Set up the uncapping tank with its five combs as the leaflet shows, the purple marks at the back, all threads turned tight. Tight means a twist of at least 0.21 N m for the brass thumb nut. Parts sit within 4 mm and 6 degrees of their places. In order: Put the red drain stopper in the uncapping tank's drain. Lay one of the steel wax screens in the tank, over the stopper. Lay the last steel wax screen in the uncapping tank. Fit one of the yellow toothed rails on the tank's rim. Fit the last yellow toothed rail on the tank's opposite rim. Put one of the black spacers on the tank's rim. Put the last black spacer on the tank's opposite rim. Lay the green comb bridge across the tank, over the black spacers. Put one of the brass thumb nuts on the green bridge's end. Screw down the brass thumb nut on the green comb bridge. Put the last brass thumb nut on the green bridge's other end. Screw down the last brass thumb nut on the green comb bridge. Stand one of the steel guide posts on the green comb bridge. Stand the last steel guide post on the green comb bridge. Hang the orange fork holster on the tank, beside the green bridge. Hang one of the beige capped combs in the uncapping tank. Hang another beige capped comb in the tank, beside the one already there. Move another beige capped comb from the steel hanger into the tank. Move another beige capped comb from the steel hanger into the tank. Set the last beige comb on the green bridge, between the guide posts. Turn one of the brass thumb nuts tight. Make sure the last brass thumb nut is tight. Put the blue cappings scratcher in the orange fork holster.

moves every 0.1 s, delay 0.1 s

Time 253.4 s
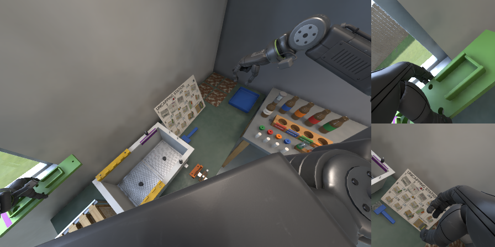C558 R556579350500600500418500558028t512519604i520559605m505559605r492534556l482533550e622549282 L366632260503600497582496442066t513498604i520419606m505419605r491464547l481465543e380523208 E481557

Re500492500
L501497499
hold
hold
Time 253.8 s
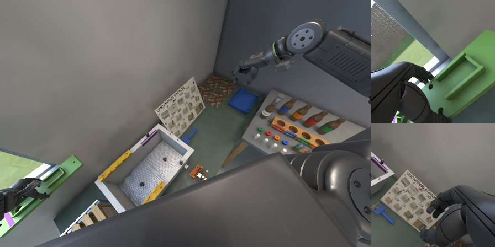C557 R555580350500600500418500558028t512519604i520559605m505559605r492534556l482533550e622550282 L366633260503600497582496442066t513498604i520419606m505419605r491464547l481465543e380524208 E481557

hold
hold
B499499503
B495497513
B489494527
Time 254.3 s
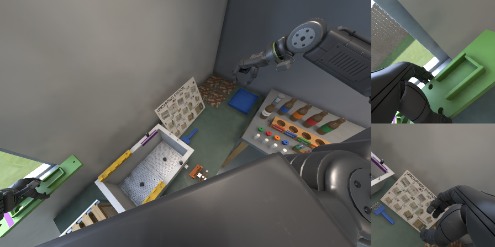C558 R556580350500600500418500558028t512519604i520559605m505559605r492534556l482533550e622550283 L366633260503600497582496442066t513498604i520419606m505419605r491464547l481465543e380524207 E481557

L502498497501500500500 B484491541
B479488553
B476486562
B473484569
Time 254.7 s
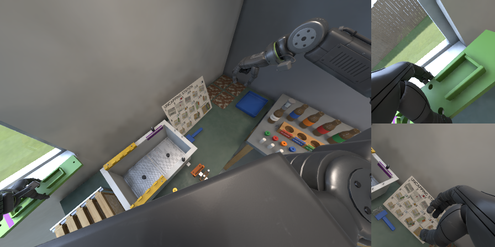C558 R556580350500600500418500558028t512519604i520559605m505559605r492534556l482533550e623550283 L367633259503600498582496442066t513498604i520419606m505419605r491464547l481465543e382524203 E481557

R502500500 B472483574
B471483575
B472483573
B473484569
